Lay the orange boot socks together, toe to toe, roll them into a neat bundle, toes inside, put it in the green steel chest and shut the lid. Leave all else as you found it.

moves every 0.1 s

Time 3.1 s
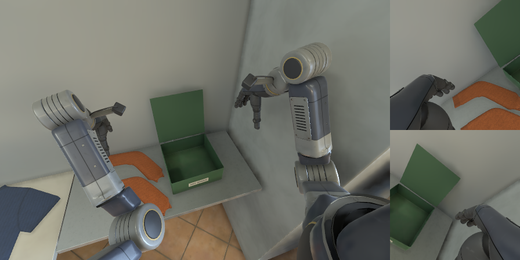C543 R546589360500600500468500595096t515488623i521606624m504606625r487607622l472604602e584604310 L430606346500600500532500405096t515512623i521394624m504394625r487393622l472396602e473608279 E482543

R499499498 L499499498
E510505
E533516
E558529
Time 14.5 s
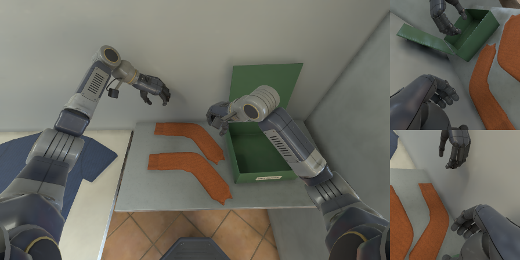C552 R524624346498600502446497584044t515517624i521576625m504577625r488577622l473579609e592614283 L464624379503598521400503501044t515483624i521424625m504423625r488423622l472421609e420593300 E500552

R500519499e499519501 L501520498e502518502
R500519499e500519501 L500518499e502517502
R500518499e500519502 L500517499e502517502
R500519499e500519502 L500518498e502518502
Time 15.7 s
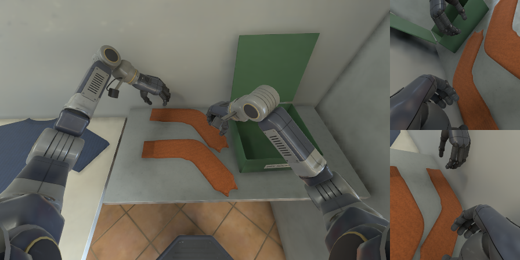C552 R524624346498600502446497584044t515517624i521576625m504577625r488577622l473579609e592614283 L464624379503598521400503501044t515483624i521424625m504423625r488423622l472421609e420593300 E500552

R500519499e500519501 L500519499e501518502
R500516499e500517503 L500515499e501517502
R500511499e500514505 L500510499e501514503
R500505499e500508504 L500506498
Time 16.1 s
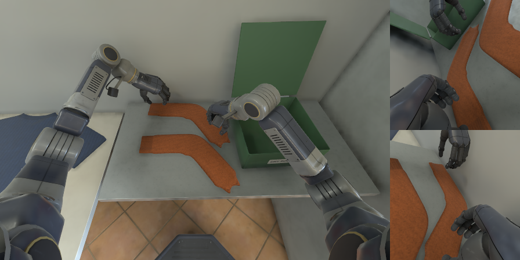C552 R524623347498600502446497584044t515517624i521576625m504577625r488577622l473579609e592613284 L464623379503598521400503501044t515483624i521424625m504423625r488423622l472421609e420592300 E500552

hold
hold
hold
L501500499
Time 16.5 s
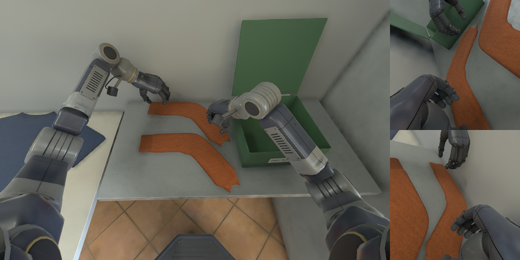C552 R524622347498600502446497584044t515517624i521576625m504577625r488577622l473579609e592613284 L464622379503598521400503501044t515483624i521424625m504423625r488423622l472421609e420592300 E500552

hold
R501505500 L500503501
R503513501 L500510506
R503518502500501500500 L501516509500501499500
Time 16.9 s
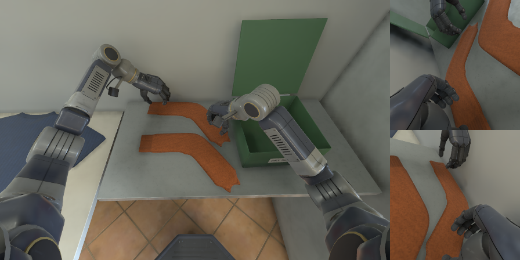C552 R524625347498600502446497584044t515517624i521576625m504577625r488577622l473579609e592614283 L464625381503598521400503501044t515483624i521424625m504423625r488423622l472421609e421592301 E500552

R503519502 L502518509
R503518501 L501517506500500499500
R501515500 L501514502
R500512499 L500512500
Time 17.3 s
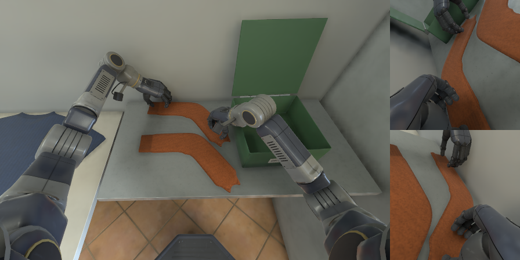C552 R525633348498600502446497584044t515517624i521576625m504577625r488577622l473579609e591618278 L464632384505598520400504502044t515483624i521424625m504423625r488423622l472421609e424592303 E500552

R500510499 L500511499
R500508499 L500509498
R500504499
hold
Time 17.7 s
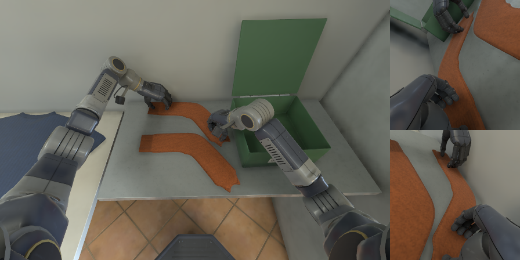C552 R525635348498600502447497585044t515518624i521576625m504577625r488577622l473579609e590619277 L464635384505598521400504502044t515483624i521424625m504423625r488423622l472421609e425593303 E500552

Rt500500501
Lt501499501
Rt500504500i500495500m500496500r500495500l500496500 L501502499t501495500i500505500m500504500r500505500l500504500
R499504501 L502503499
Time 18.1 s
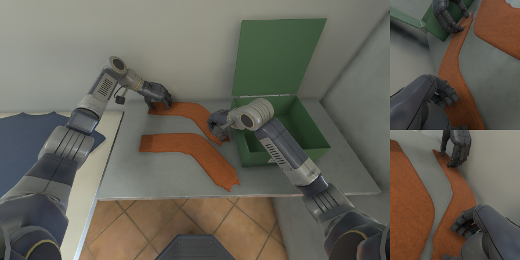C552 R525635349499600502447498584042t515518624i521574625m504575625r488575622l473577609e590619277 L464635384504598521400504502042t514482624i521426625m504425625r488425622l472424609e425593303 E500552

R499504502t500504500i500495500m500496500r500495500l500496500 L503503499m500504500r500505500l500504500
R499504502t500500501i500495500m500496500r500495500l500496500 L503503500t501495500i500505500m500504500r500505500l500505500
R498504503i500495500m500496500r500495500l500496500 L504503500m500504500r500505500
R498504503t500501500i500495500m500496500r500495500l500496500 L504503499i500504500m500504500r500505500l500505500
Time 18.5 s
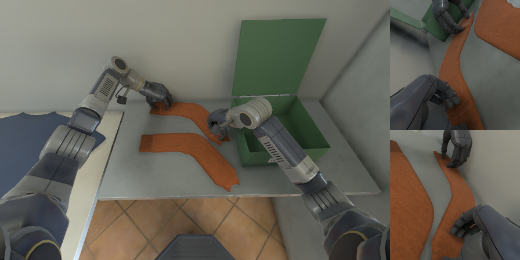C552 R524635350499600502447498584040t515514625i521568625m504570625r488568622l473572609e590619279 L466635384504598521400504502034t514480624i521431625m504430625r488432622l472429609e426593304 E500552

R498504503i500495500m500496500r500495500l500495500 L504503499t501495500i500504500m500504500r500505500l500505500
R498504503i500495500m500496500r500495500l500495500 L503503499i500504500m500504500r500505500l500505500
R498504503t500504500i500495500m500496501r500495500l500495500 L504503499t501495500i500504500m500504500r500505500l500506500
R498504503i500495500m500496501r500495500l500495500 L504503499t501494500i500504500m500504500r500505500l500506500
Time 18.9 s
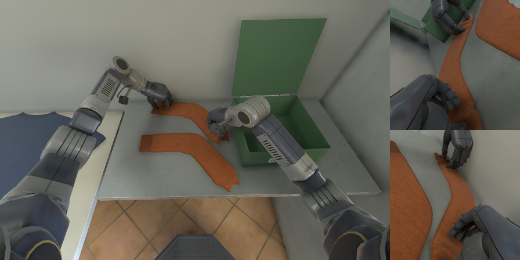C552 R523635351499600502447498584037t515512625i521562625m504564625r488562622l472566609e590618280 L467635384504598521400504502026t514477624i521437625m504435625r488438622l472436609e426594303 E500552

R498504503i500495500m500495500r500495500l500494500 L503503499t501494500i500504500m500504500r500505500l500506500
R498504503i500495500m500495500r500494500l500494500 L503503499t501494500i500503501m500504501r500505500l501506500
R498504503i500494500m500495500r500494500l500494500 L504503499t501493500i500504501m500504501r500505500l501506500
Ri500494500m500495500r500494500l500494500 L504503499t501493500i500504500m500505500r500505500l500506500
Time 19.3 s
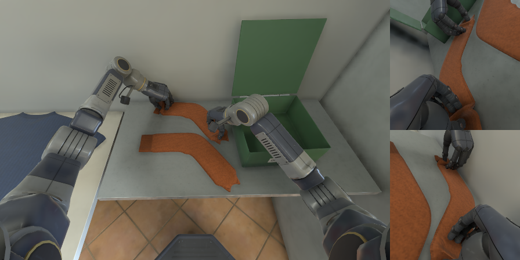C552 R523635352499600502447498585031t514511625i521556626m504558625r488555622l472558610e589617281 L469635384505598521400504502014t514471625i520443625m504440626r488444622l473444610e427594304 E500552

R499504502i500494500m500495500r500494500l500494500 L503503500t501494500i501505500m500506500r500506500l500506500
R499504502i500494499m500495500r500494500l500494500 L502503500t501493499i501505500m500506499r500506500l500506500
R499504501i500493499m500495500r500495500l501494500 L501503499t501493500m500506500r500506500
Rm500495500 Lt500494500i500505500m500505500
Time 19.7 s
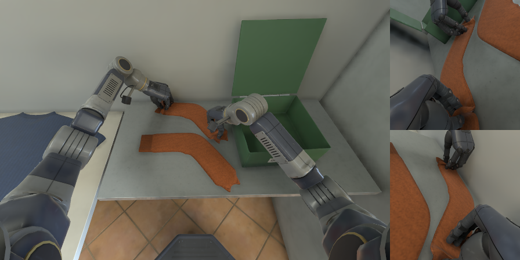C552 R522635353499600502447498584024t514512625i521549625m504552626r487548622l472551610e589617282 L470635384505598521400505502002t515465625i521448625m504447626r487452622l472450610e427594304 E500552

R500499499m500495500 L499499498t500494500i500505499m500505500
R500489497t501509500m500497500 L499489495t500491499i500504499m500506499l500501500
R500479495t501522497i499495498m500497498e505491507 L500479493t501490498i499504499m500503499
R500474492t502533492i498489495m500494496 L500473493t502478492i498511496m500506496
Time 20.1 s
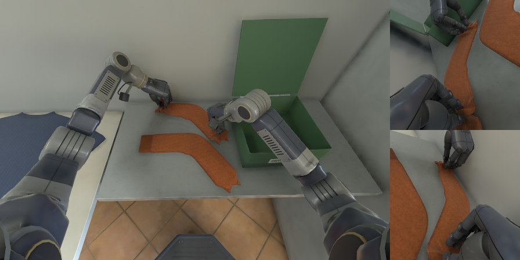C552 R522631351499600502447498584009t515522625i521544624m504548625r488547622l473549610e590615282 L470631382505598520400504502000t515464626i522448626m504449627r488453622l472451610e426594302 E500552

R500478493t504538486i498485492m501490495 L500477493t504466484i497518492m501510494
R500489496t500502502i500505502m500500502 Lt505462481i498521490m501512494
Rt501500503i499506502m500505503r500502500 Li497521490
Rt501502502i500506502m500507502r500504500l500504500
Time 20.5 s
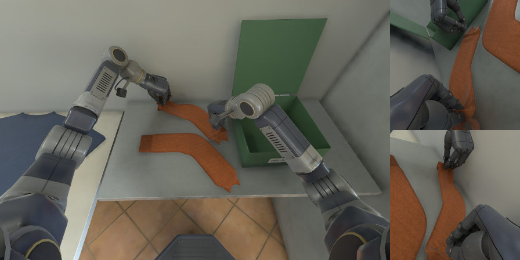C552 R522625350499600502447497585000t514535625i521546624m504547625r488548622l473549610e590613285 L470625381505598521400504502000t514461625i521448626m502451626r488453622l472451610e424593302 E500552

Rt501507500 L500499499i497522489
Rt501507500m500502500 Lt505463481
Rt501505499i500500499m500499500
Rt501504498
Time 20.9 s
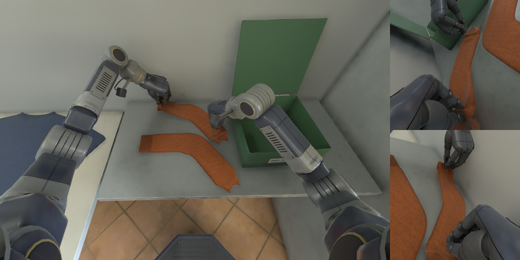C552 R522625350498600502447497584000t515539625i521549625m504550625r488551622l473553610e590613285 L470625381505598521400504502000t515460625i522447626m502451626r488453622l472451610e424593302 E500552

Rt501503499i500500499m500499500
Rt501505499
Ri500501500
Rt501504499
Rm500501500
hold
Ri500502501
Ri500502500
Ri500501500m500499500
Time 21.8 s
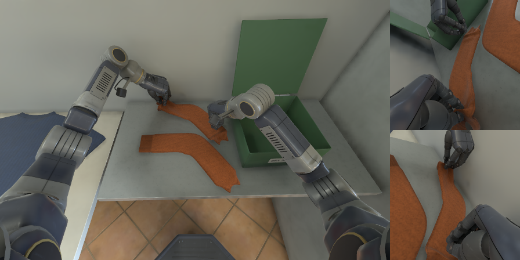C552 R522626350498600502447497584000t514539625i521549625m504550625r488551622l473553610e590613285 L470625381505598521400504502000t515460625i522447626m502451626r488453622l472451610e424593302 E500552

Rt501505498i500499499
Rt501504499i500501500
hold
Ri500501500
hold
Rt501504498
Ri501502500
hold
Ri501503501
R500501500501500500500t501500499i501507501m500505500r500505500l499504500
R501503500502500501500t500488501i501518503m499515501r500511500l498513501
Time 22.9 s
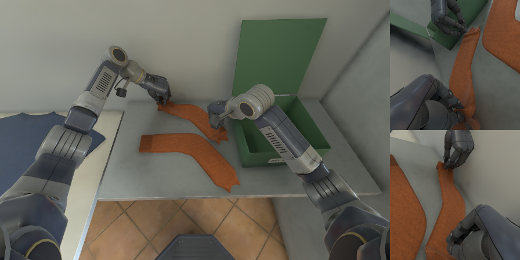C552 R522626350498600503446496584000t514538624i522550626m504552625r488554622l472556610e590614284 L470625381505598521400504502000t515460625i522447626m502451626r488453622l472451610e424593302 E500552

R501504500t500478501i500523501m500527502r500520500l499523500
R501505500501500501500t500479500i500524500m500519500r500522500l500517500
R501505500i499516498m500512499
R501506499501500500500i500509498m500505498l501506499
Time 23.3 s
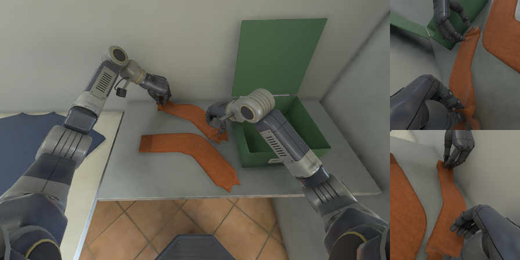C552 R523628351497600504447495584044t514517624i521576626m504575626r487577622l472575610e590615282 L470625381505598521400504502000t515460625i522447626m502451626r488453622l472451610e424593302 E500552

R500506499t501499500i499503499l501505499
R500506499
R500506499
R500506499
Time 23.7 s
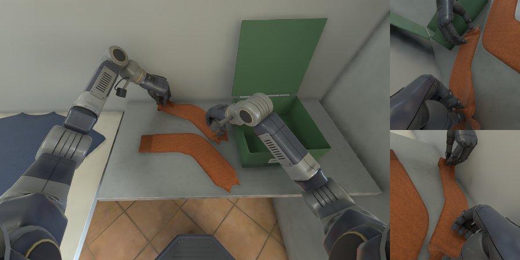C552 R523631351497600505446494584046t515516624i521577626m504577625r487578622l472580609e590617280 L470625381505598521400504502000t515460625i522447626m502451626r488453622l472451610e424593302 E500552

R500506499
R501506499
R501506499
R500507499
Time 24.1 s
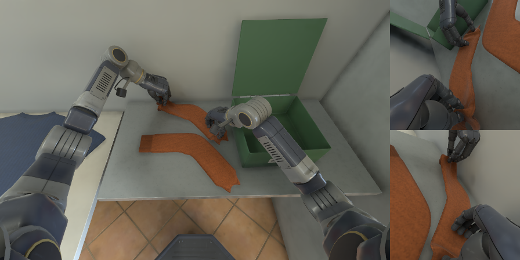C552 R523634351497600505447494584046t515516624i521577625m504577625r487578622l472580609e590619278 L470625381505598521400504502000t515460625i522447626m502451626r488453622l472451610e424593302 E500552

R500507499
R500506499
R500506499
hold
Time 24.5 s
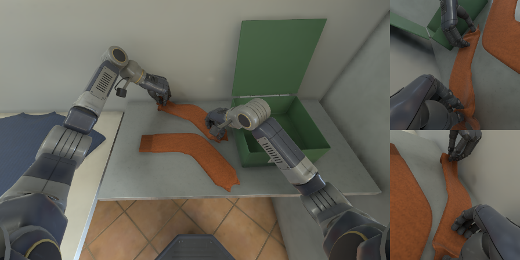C552 R523635351497600505447494584046t515517624i521577626m504577625r487578622l472580609e589619278 L470625381505598521400504502000t515460625i522447626m502451626r488453622l472451610e424593303 E500552

L501500500
Rt501499501
hold
Rt500505501i500495500m500496501r500494500l500494500
R499506500
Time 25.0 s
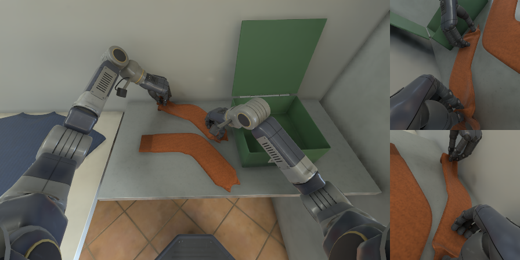C552 R523635351497600505447495584046t515516624i521577626m504577625r487578622l472580609e589619279 L470625381505598521400504502000t515460625i522447626m502451626r488453622l472451610e425593303 E500552

R499506501i500495500m500495500r500494500l500494500
R499506503501500501500t501501500i500495500m500494500r500494500l500495500
R499506503i500495500m500494500r500494500l500495500
R498506503i500494500m500495500r500494500l500495500
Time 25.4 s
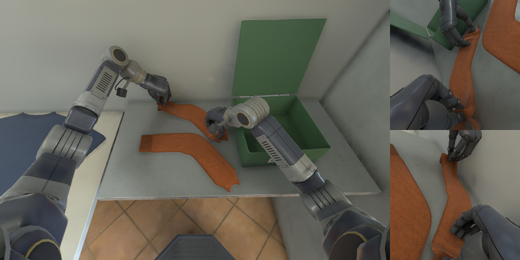C552 R522635352497600504447495584041t515514625i521570626m504570625r487569622l472571609e589619280 L470625382505598521400504502000t515460625i522447626m502451626r488453622l472451610e425593303 E500552

R498506503t500502500i500494500m500494500r500494500l500495500
R498506503i500494500m500495500r500494500l500495500
R498506503t500504500i500494500m500495500r500494499l500495500
R498506503t500505500i500494500m500494500r500494499l500495500
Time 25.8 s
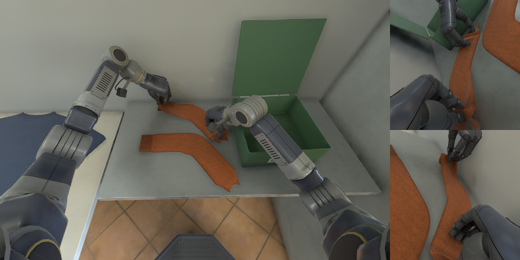C552 R521635353497600504447495584039t515509625i521562626m504563626r487561622l472564609e589618281 L470625382505598521400504502000t515460625i522447626m502451626r488453622l472451610e425593303 E500552

R498506503t500505500i500494500m500494500r500494500l500495500
R498506503i500494500m500494500l500495500
R498506503t501506500i500494500m500494500r500495500l500495500
R498506503i500493500m500494500r500494500l501495500
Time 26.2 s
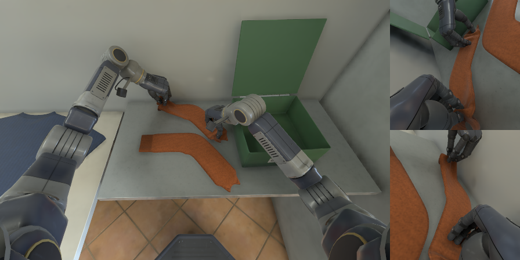C552 R521635354497600504447495584036t514505624i521556626m504557626r487555622l472559609e588617282 L470625382505598521400504502000t515460625i522447626m502451626r488453622l472451610e424593303 E500552

R498506503i500493499m500494499l501495500
R498505502i500494498m500494499r500495500l500495500
R498505502t501511500i500498499m500498499l500494500
Rt502525498i500493497m500496498
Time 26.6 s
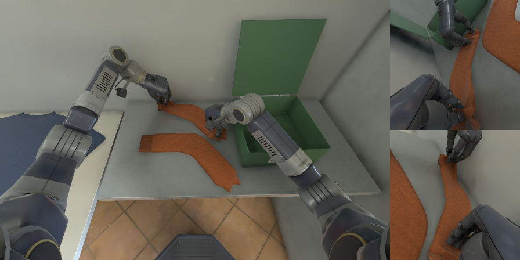C552 R520635355498600504447495584029t514504624i521547624m504549625r487549622l472552609e588617283 L470625381505598521400504502000t515460625i522447626m502451626r488453622l472451610e424593303 E500552

Rt503538494i499487494m501493496
Rt504543490i498483492m501490496
Rt503531490m501491497
Rt503527491m500494498
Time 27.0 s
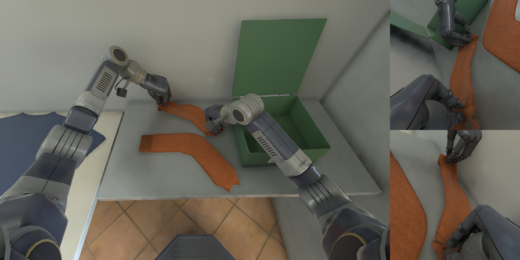C552 R520636355497600505447494584000t515527623i520542622m504542623r487547622l472549609e588617282 L470625381505598521400504502000t515460625i522447626m502451626r488453622l472451610e424593303 E500552

R500502499t503530489
R500496498
R500489496t503530489e504495504
R500483495 Le498496501
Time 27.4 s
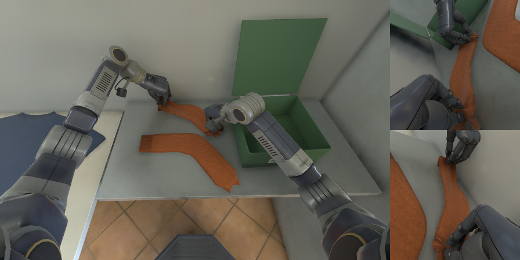C552 R520633355497600505446494584000t516528623i520543623m506543623r487547622l472549609e588616282 L470625381505598520400504502000t515460625i522447626m502451626r488453622l472451610e424593302 E500552

R500482494
R500482495
R500485496
R501492497
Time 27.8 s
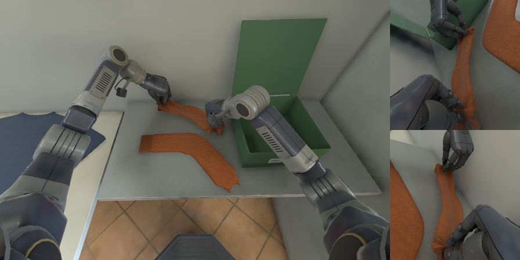C552 R520626353497600505447494584000t516528623i520543623m506543623r487547622l472549609e589614285 L470625381505598521400504502000t515460625i522447626m502451626r488453622l472451610e424592302 E500552

R500497498
R500499499
hold
hold
R502497488498500499500 L502497488
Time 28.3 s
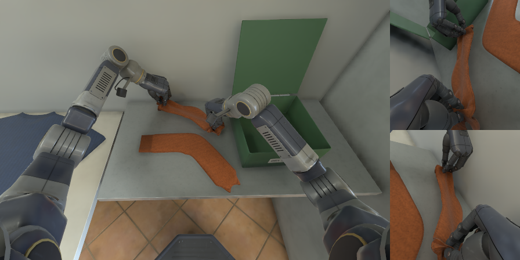C552 R520626353497600505447494584000t516528623i520543623m506543623r487547622l472549609e589613285 L470625381505598521400504502000t515460625i522447626m502451626r488453622l472451610e424592302 E500552

R504495476496499497500 L505495475500499501500
R505494465495498496500 L507495464
R506495459493498496500 L509496458500498501500
R506497457492498495500e506499497 L510499456500498501500
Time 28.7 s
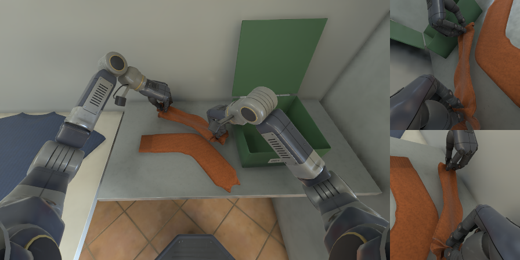C552 R522624339502600498445503583000t516528623i520543623m506543623r487547622l472549609e591614283 L473623367503598521400503500000t515460625i522447626m502451626r488453622l472451610e418601294 E500552

R507499456491498494500e505498499 L510502456499498501500
R507500456491498494500e503499499 L510503456499498501500
R506500457491498494500e502499499 L510502457500498502500e494517478
R506499460492498494500e508492502 L509501460e495514480
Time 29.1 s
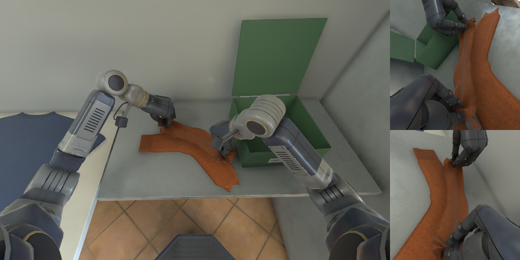C552 R526623320510598485443518580000t516529623i520543623m506543623r487547622l472549609e593614282 L477624348500598521400501497000t515460625i522447626m502451626r488453622l472451610e415610284 E500552

R505501466493498495500e514485505 L507502466499499501500
R501507478e514488501 L503504480499499503500
R498514488e508499494 L500505492499500506500
R497516494502500502500e504509484 L496505497499500509500
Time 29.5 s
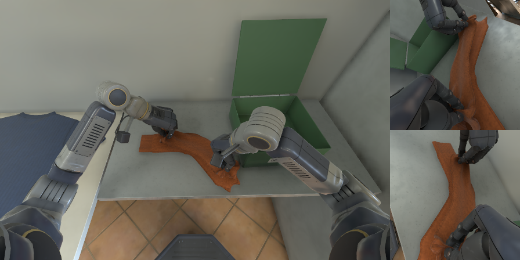C552 R527626309515597480443525578000t516529623i520543623m506543623r487547622l472549609e598611282 L479626339495598520400496495000t515460625i522448626m502451626r488453622l472451610e414613280 E500552

R496515497505500504500 L492504497500500510500
R496513499508500506500 L490505497500500508500
R496511501510500507500 L489508496
R496508502510500507500 L491511496500500498500
